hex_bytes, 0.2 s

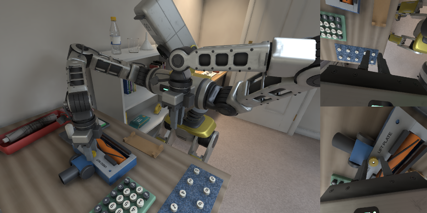R -236 428 433, 0 100 0, -4 0 100, 36. L 63 294 442, 0 100 0, 63 0 78, 22. Base. Camera 483, 1 47 88, 100 -3 0

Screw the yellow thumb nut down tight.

7FD8027FC7F7802302AD4800800800800800800CC8800800800
